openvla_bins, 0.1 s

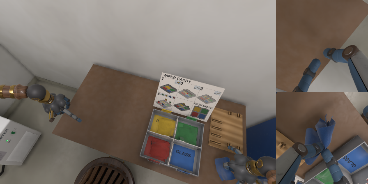R 517 431 825, -1 47 88, -95 -27 14, 0, tips 0 -9 179, 116 0 177, 0 10 179, -116 0 177. L -492 117 986, 4 41 91, -56 77 -32, 16, tips 0 18 179, 146 0 158, 0 -18 179, -146 0 157. Base. Camera 1090, 0 -48 -88

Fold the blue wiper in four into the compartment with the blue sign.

128 128 128 128 128 128 0 128 128 128 128 128 128 128 128 128 128 128 128 128 128 128 128 128 128 21 128 128 128 128 128 128 128 128 128 128 128 128 128 128 128
